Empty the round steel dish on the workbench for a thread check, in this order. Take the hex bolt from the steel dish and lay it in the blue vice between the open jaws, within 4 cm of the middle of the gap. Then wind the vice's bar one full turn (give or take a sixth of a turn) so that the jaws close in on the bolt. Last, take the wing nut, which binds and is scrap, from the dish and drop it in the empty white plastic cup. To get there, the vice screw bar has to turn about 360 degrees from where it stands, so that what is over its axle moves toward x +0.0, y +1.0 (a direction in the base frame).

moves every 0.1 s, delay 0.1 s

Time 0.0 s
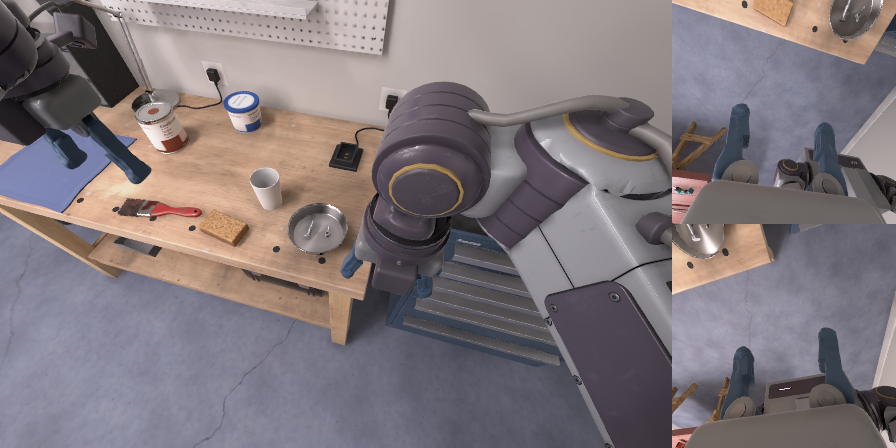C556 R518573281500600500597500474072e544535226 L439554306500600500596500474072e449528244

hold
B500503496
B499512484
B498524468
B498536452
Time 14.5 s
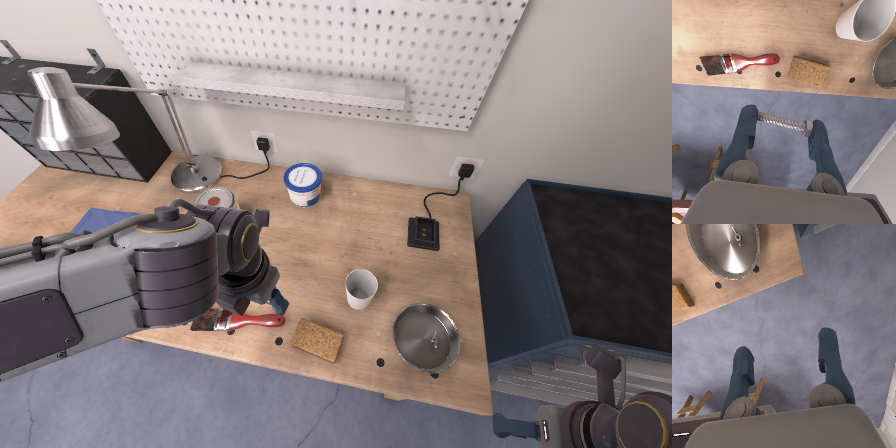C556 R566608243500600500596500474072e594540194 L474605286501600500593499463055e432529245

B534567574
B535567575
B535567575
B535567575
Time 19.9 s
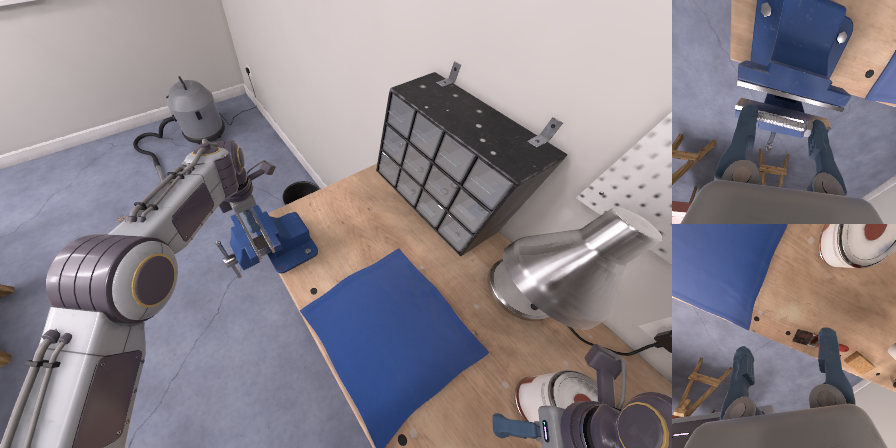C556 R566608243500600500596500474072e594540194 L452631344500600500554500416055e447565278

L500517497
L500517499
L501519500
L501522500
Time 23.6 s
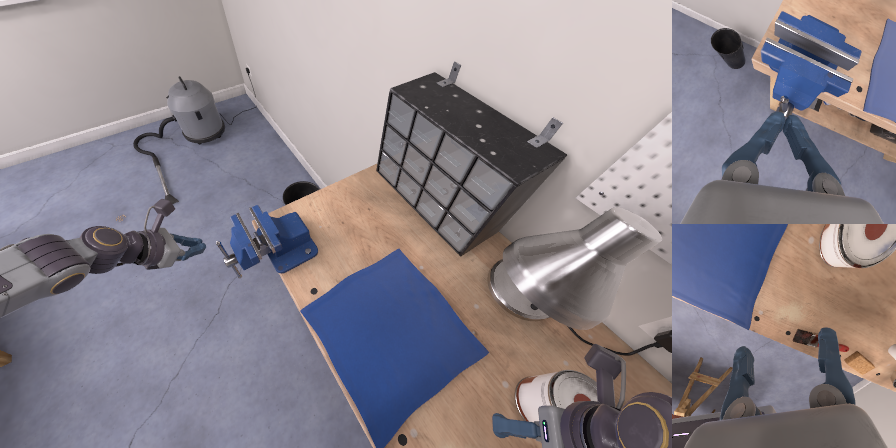C556 R566608243500600500596500474072e594540194 L427634326547573549569504428000e393558250

L499536499516494481500e482546499
L500535501515494482500e485550501
L500530501513495484500e486551497
L498521500510496490500
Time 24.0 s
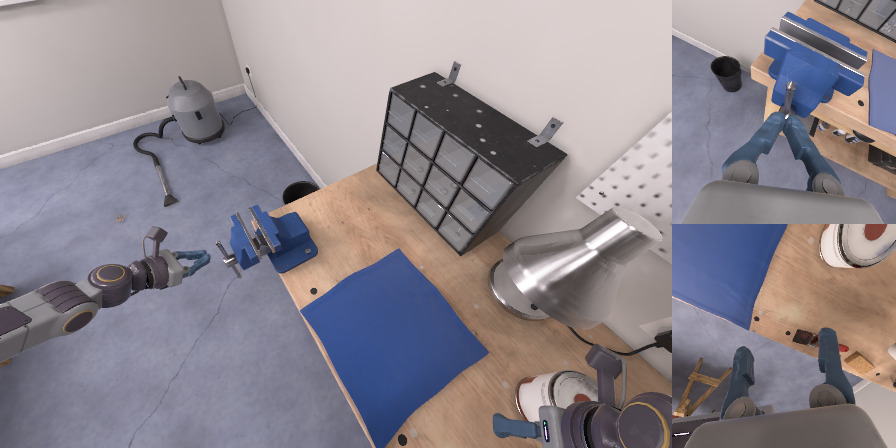C556 R566607243500600500596500474072e594540194 L426645326557553563574501433000e386572248

hold
hold
hold
hold
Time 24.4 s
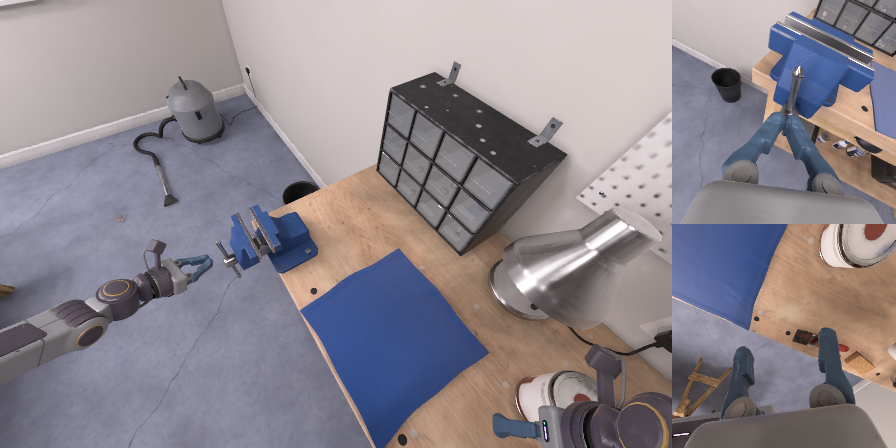C556 R566608243500600500596500474072e594540194 L426649326558545568576501435000e383581246

hold
L509502493
L519503485
L530504480
L534504481
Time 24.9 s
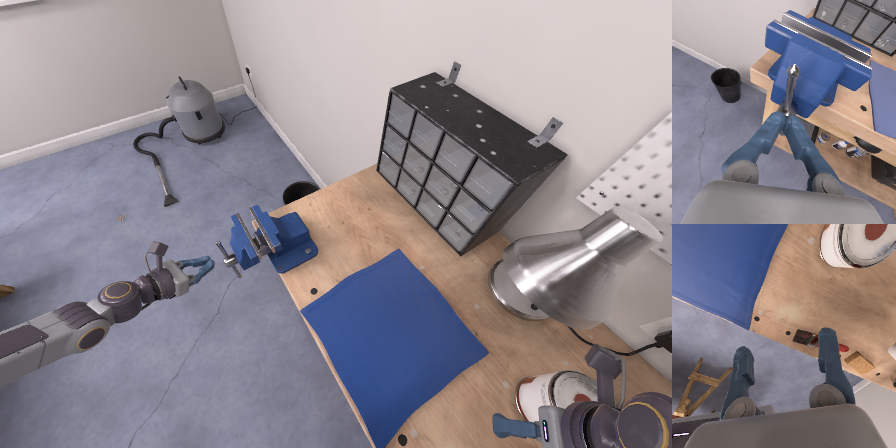C556 R566608243500600500596500474072e594540194 L428649324558545568576501435000e383581246

L532497495
L525490512
L511485527
L496484535
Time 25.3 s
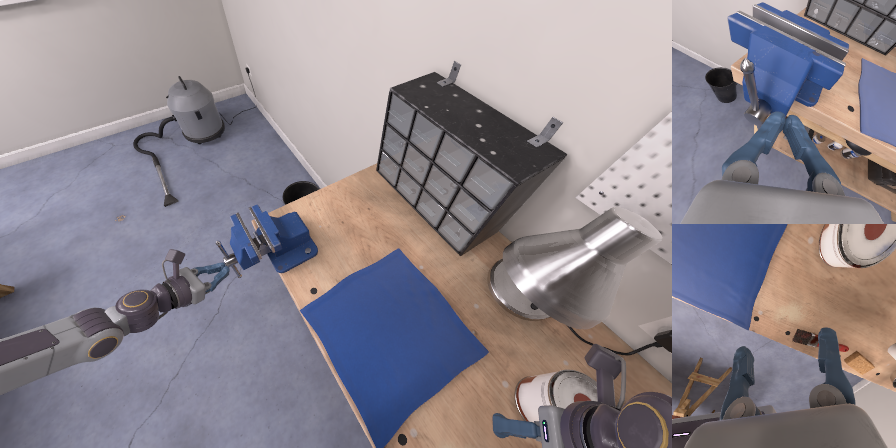C556 R566608243500600500596500474072e594540194 L438649322558545568576501435000e384581248

L484489537
L477497538
L475507537
L475515538500499500500
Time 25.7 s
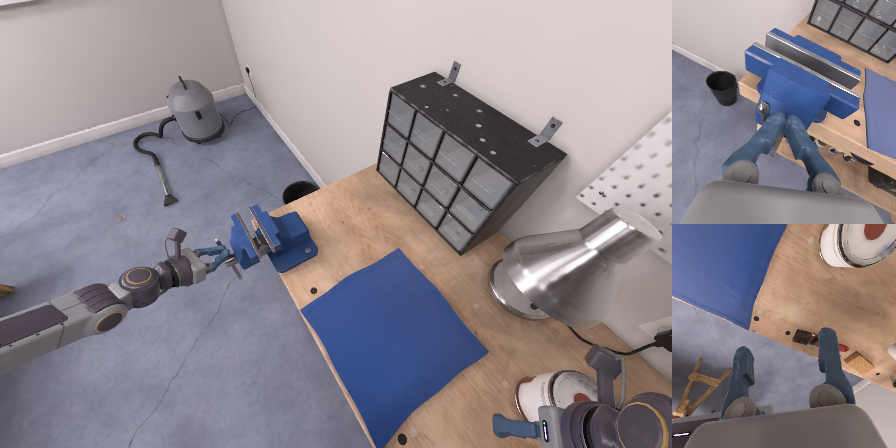C556 R566608243500600500596500474072e594540194 L435646332558546567576500434000e387580253

L480524534
L485533527
L492540519
L498544510
